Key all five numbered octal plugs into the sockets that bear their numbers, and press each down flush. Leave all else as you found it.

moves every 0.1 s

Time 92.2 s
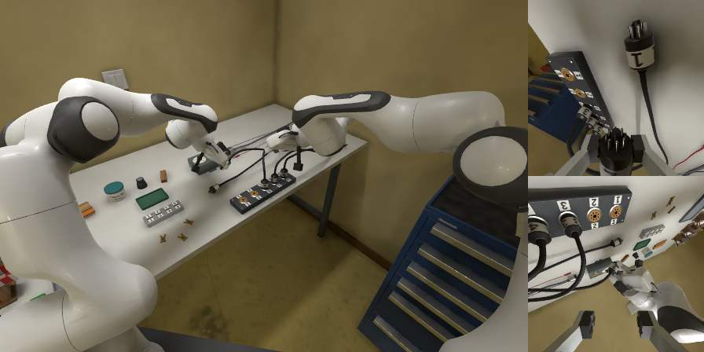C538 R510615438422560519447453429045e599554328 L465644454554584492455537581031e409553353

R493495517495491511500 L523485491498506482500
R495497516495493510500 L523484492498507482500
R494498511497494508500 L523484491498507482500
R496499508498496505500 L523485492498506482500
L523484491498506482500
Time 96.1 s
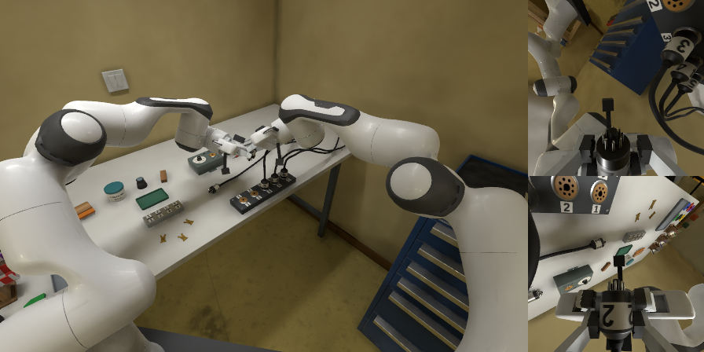C538 R491620446417555491470442424031e587580344 L494624443590523464518556581045e397567362

hold
L499502498
L495504498
L486501502500500500500
R500499500 L476497508
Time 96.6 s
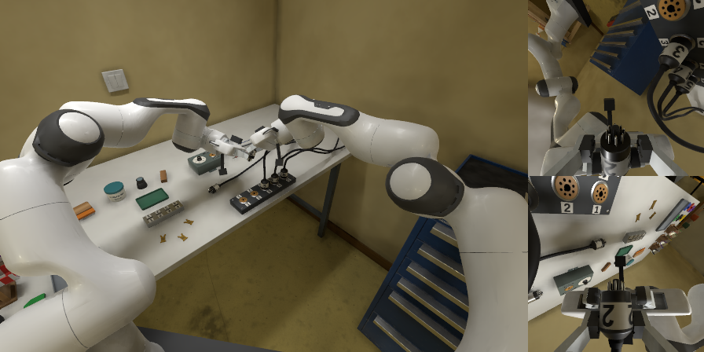C538 R491620446417555492470442424031e587580344 L490624443590523464518556581045e396567361

R500502498501504498500 L467497510501497503500
R500505497503508496500 L464501508502495507500
R499507493505511494500 L470505502504492510500
R500510493506513491500 L479512498504490512500
R501511491506515490500 L482514495504489513500
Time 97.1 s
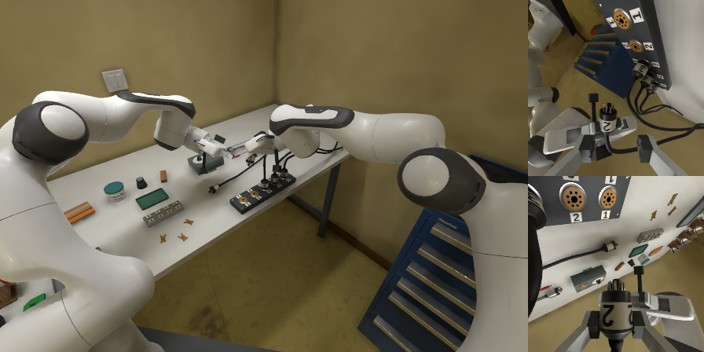C538 R491624443423563511450452428031e588570339 L474627445589540479497552585045e393559354

R501511491506516491500 L482515496505489514500
R501512491506515491500 L482514495505489514500
R501512492506515490500 L483514495504489514500
R500511492506515490500 L482514495504489514500
R500511491507515491500 L482514495505489514500
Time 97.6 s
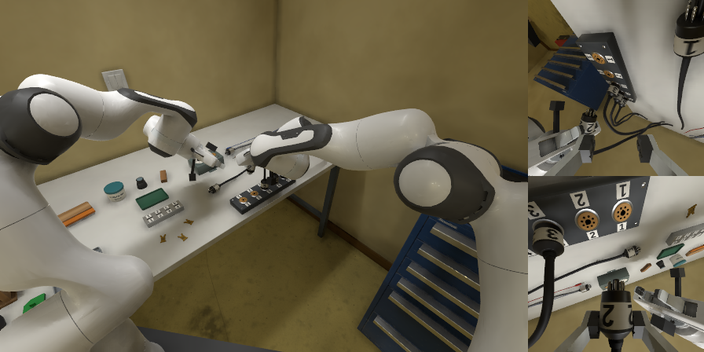C538 R491631438442572537425469442031e580560330 L463636443578562502466540585045e400547342

R501511491507516491500 L482514495505490514500
R501511491506516490500 L482514495504490514500
R500510491506515490500 L482514495504489514500
R501510491507515491500 L483514495505489514500
R501510492507516491500 L483514495505489514500
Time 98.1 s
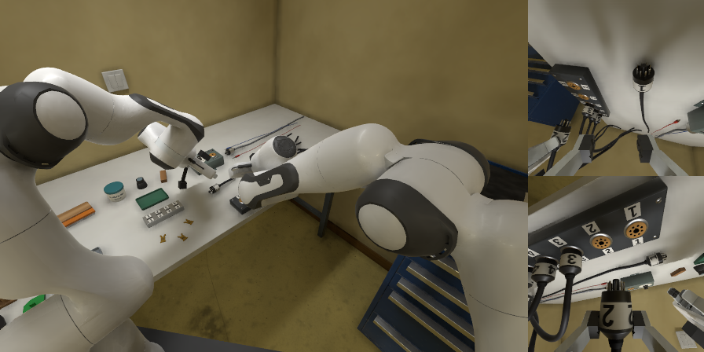C538 R492638433468575558407488465031e561558317 L453644440557579523441520578045e409540334

R500510492507516491500 L482514495504489514500
R500514497507513492500 L484512496504490513500
R502521505505509494500 L486510496504491511500
R503524509503505496500 L489509497503493509500
R502520508 L494506498502496507500
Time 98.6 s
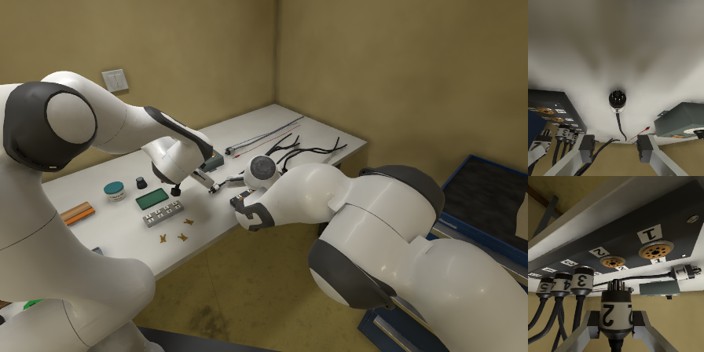C538 R493648434487572568402500481031e542568308 L445649438535586536427502568045e414538332

R501511505 L497503499
R501504502 L500501499500499501500
hold
L501500500
hold
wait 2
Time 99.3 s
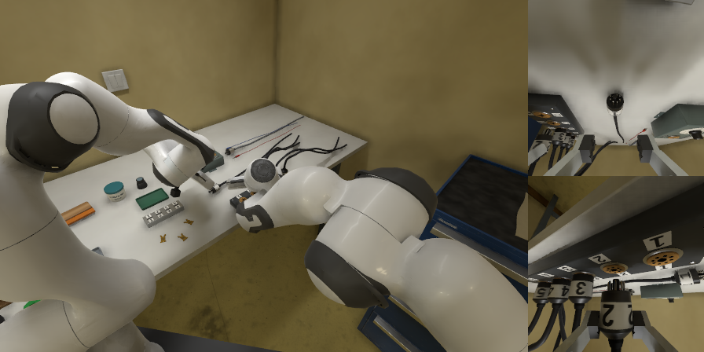C538 R493650435487572568402500481031e542570309 L444650438533587537425500567045e415538332

R500503501501497500500
R500505503501495500500
R501507504
R500505503500501500500
R500505501
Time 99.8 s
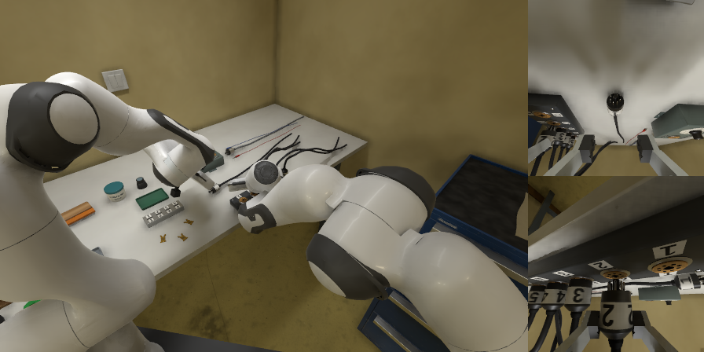C538 R493653436485572568402500478031e543571312 L444650438533587537426500567045e415538332

R500504501
R501504501501498500500
R500503500500495500500
R500504500500498500500
R500503500500503500500
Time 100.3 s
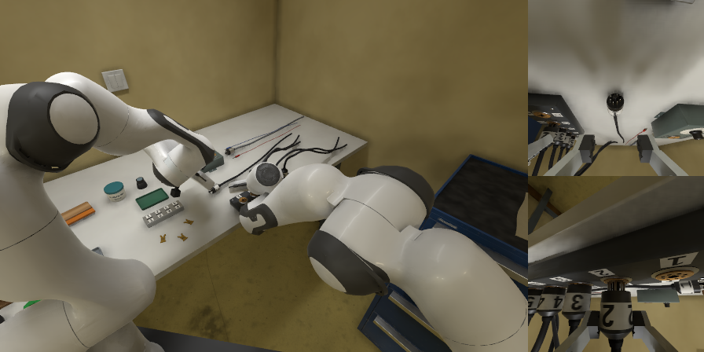C538 R493654437483571568403501475031e544572314 L444650438533587537426500567045e415538332

hold
R499502499
hold
R500502499
hold
R499506499
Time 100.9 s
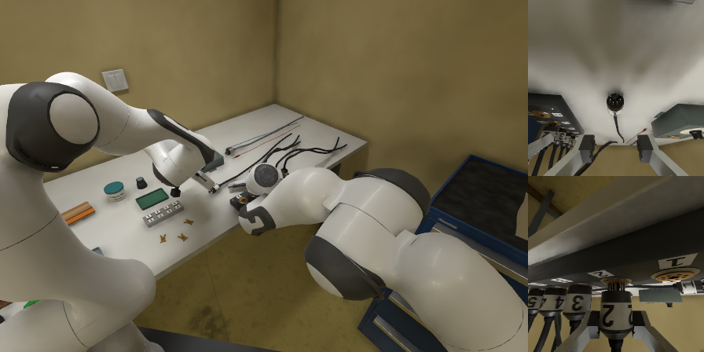C538 R494655437484571569403501477031e543572313 L444650438533587537426500567045e415538332

R499509499500499500500
R499511499
R500513499
R499514498501500499500
R499515498
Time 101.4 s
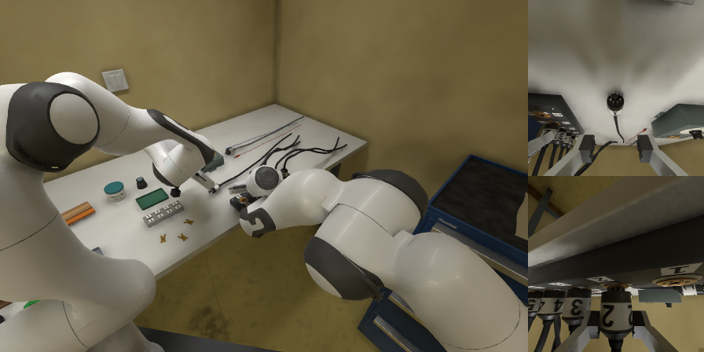C538 R493656437484570570403501476031e542574313 L444650438533587537426500567045e415538332

R500516498497500500500
R500516499494500501500
R500517498499500499500
R499517496503500498500
R500517497499500499500
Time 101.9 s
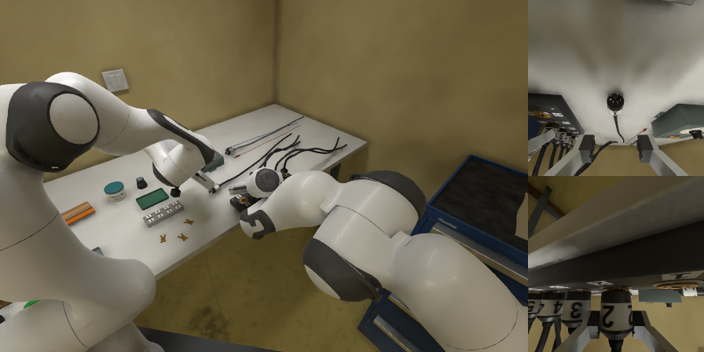C538 R494657437483568571403501477031e541575313 L444650438533587537425500567045e415538332

R500516499494500500500
R500515498497500499500
R500515497502500498500 L499501501
R500515497499500498500
R500514498495500498500
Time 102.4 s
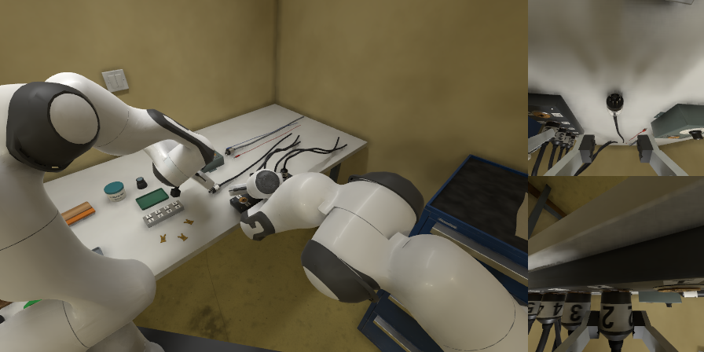C538 R494657437483568571403501476031e542575313 L444650438533587537426500567045e415538333

R500508499496500499500
R499502500
R499500500
R499498500
R499498500500500500500
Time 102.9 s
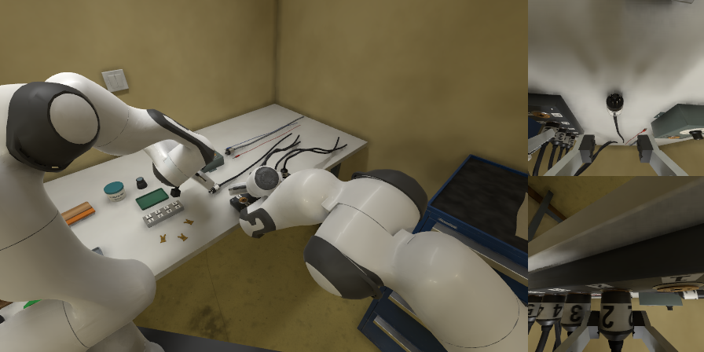C538 R494657436484571568403500477031e542574314 L444650438533587537426500567045e415538332

hold
hold
R499498500500500500511
hold
hold
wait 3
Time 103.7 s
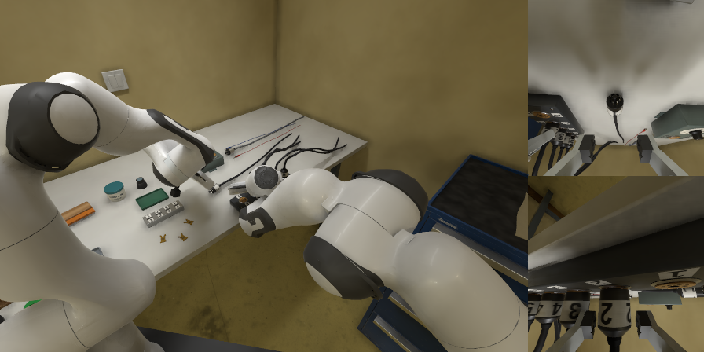C538 R493657436484571568403500477042e542573313 L444650438533587537426500567045e415538332

R502496495 L503503503
R504488488 L509507508500501500500
R506478481500499500500 L513514513501501499500
R510471475499498500500 L515520517502501499500
R517467476498496499503 L513525514
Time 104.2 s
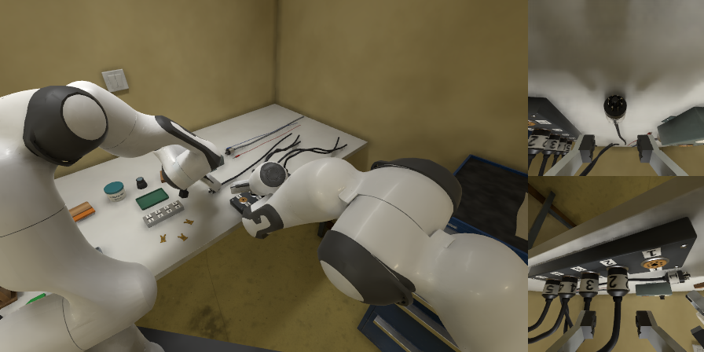C538 R497646427482571568403500474042e546563307 L450657444535586537427500568045e412543341

R525466481497493498500 L507526507
R532467485496492499500 L501524502
R533468487495491499500 L500519500
R531469487495490498500 L501511499
R527472488496491499500 L500505500
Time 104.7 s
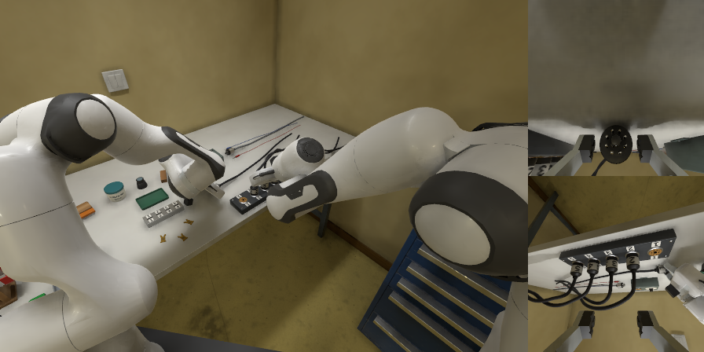C538 R514629419473576559409501458045e569543302 L451667445535586538427500568045e410550350

R522477491496493499500
R516483493497495499500
R510489496498497500500
hold
hold
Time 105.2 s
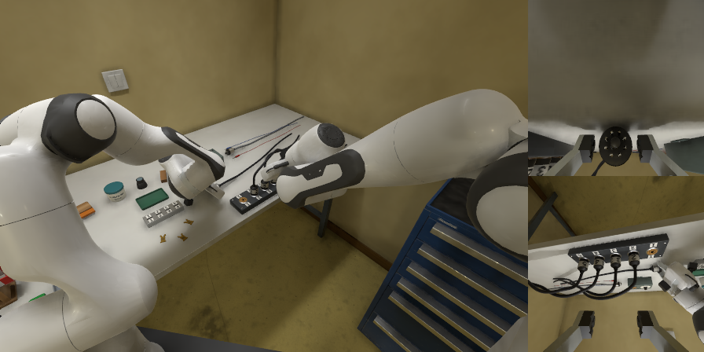C538 R520622416470578555412500452045e581538299 L451667445535586538427500568045e409550350

hold
hold
R500500500 L500500500
L500501499499500500500
L500502499495500504500
L500501500491500509500
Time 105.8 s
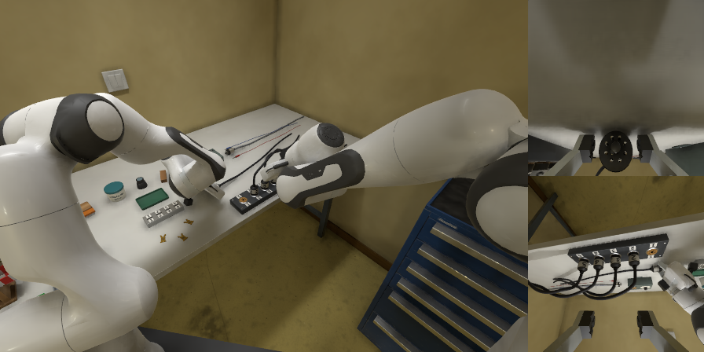C538 R520622416470578555412500452045e581538299 L451668445531589533427501568045e413549350

L501498501489501511500
L499499500488500511500
L499500500488500511500
L501500499489500512500
L499500500489500512500
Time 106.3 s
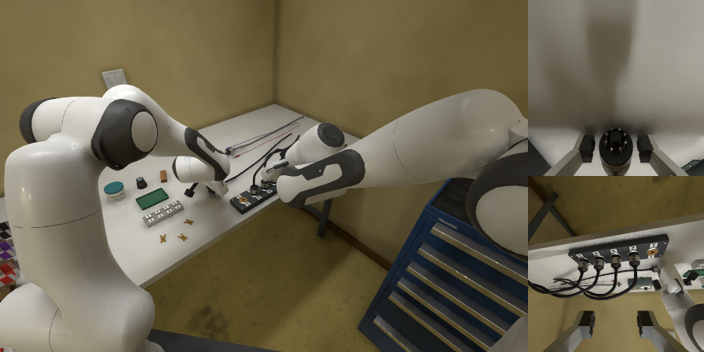C538 R520622416470578555412500452045e581538299 L451668445511599512427500568045e428548348

L499501500489500510500
L499501500493500506500
L500500499
hold
L500500500500500500460
L500500500500500500460
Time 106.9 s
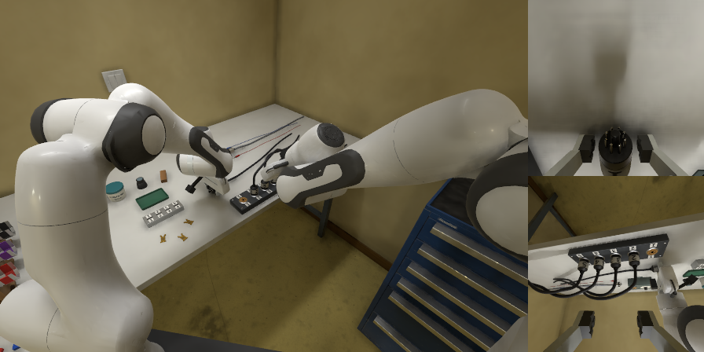C538 R520622416470578555412500452045e581538299 L451668445504600503427500568045e431549349

L500500500500500500460
hold
L500500500500500500469
hold
L500498500
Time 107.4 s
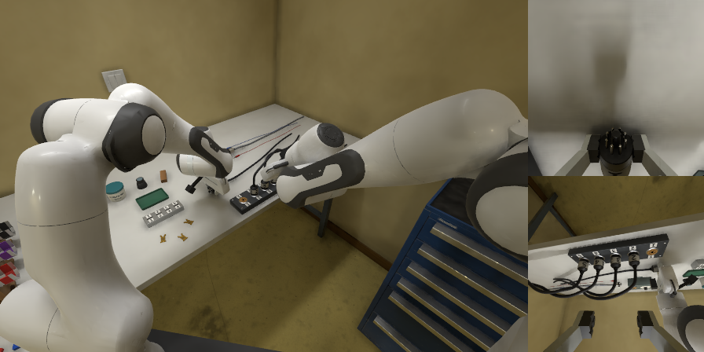C538 R520622416470578555412500452045e581538299 L451668445504600503427500568031e431549349

L500488500
L501476500501500499500
L504470499504501495500
L507471497507502490500
L508476496509503487500
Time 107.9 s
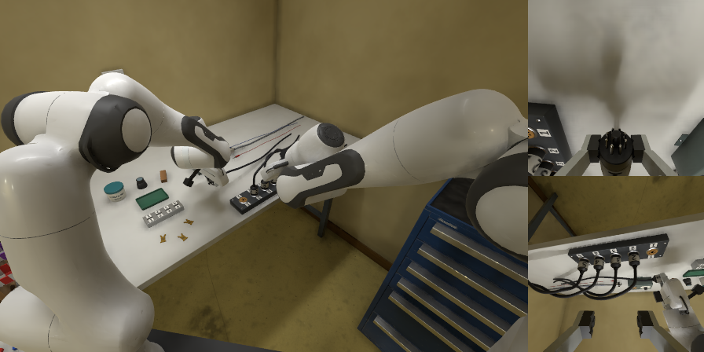C538 R520622416470578555412500452045e581538299 L453655444514598511429503570031e429543342

R498500500 L509480496510503486500
R490498504498500503500 L509483497510503486500
R479495507496499506500 L509482497510503486500
R469491512495500509500 L509482496509503486500
R462489514494500511500 L509482495509503486500
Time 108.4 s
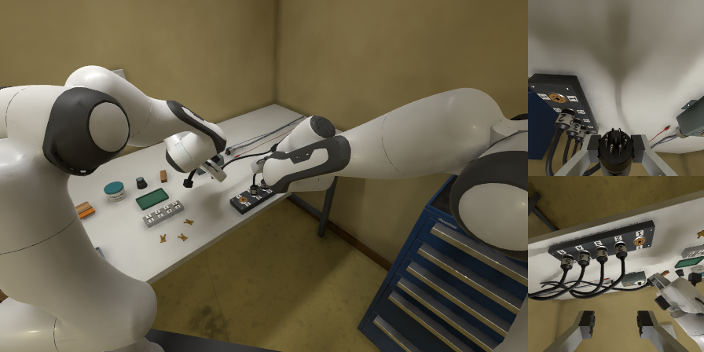C538 R509620420461578550413487452045e579540303 L458645442541587527434507575031e425538334

R458488516494500512500 L509481496510503486500
R458488516493500512500 L510481496510503486500
R458488515493500512500 L509482496509504486500
R459488516494500512500e486518518 L509482496509504486500
R463490514495499511500 L509481496509503486500
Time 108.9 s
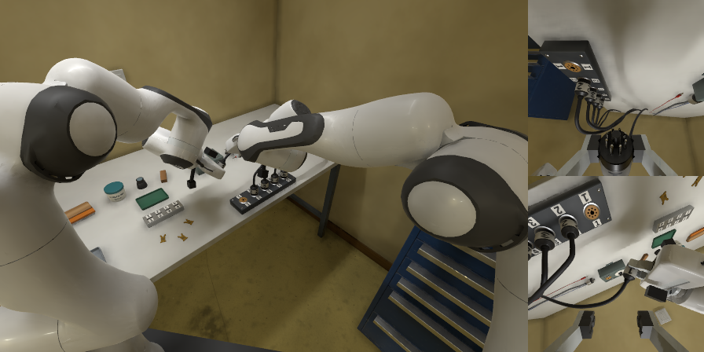C538 R486613429444573540419462456045e572548313 L463635439563567538442509581031e425535327

R468491511496499510500 L509481496509503486500
R477493509497500508500 L508482496509503487500
R483495506498500505500 L506485496508503489500
R492498503499500503500 L505488497506502491500
R498499501 L503492498504502493500
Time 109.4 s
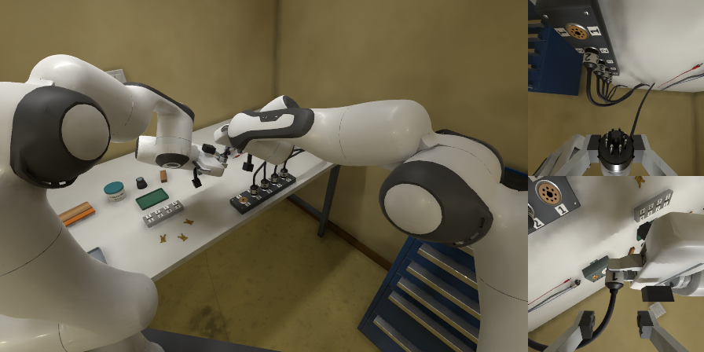C538 R476610433437569536424452458045e568555319 L467626437577547543447508584031e425534322

L501496499
hold
hold
hold
hold
R493508504500501501500
